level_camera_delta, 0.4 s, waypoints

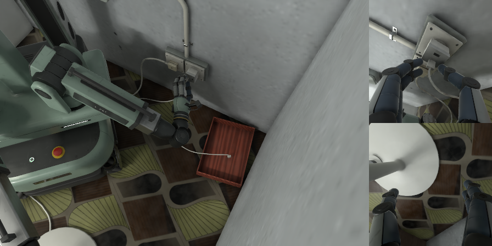R -386 1084 -61, 0 100 0, 96 0 29, 126, tips 0 -75 146, 12 74 147, -12 74 147. L -17 979 629, 9 0 100, 44 90 -4, 30, tips 0 24 145, 12 -23 147, -12 -23 147. Camera 1277, -2 91 42, 100 2 0

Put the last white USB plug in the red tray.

R500499500 L499499501500500500492t500501500i500510500m500509500
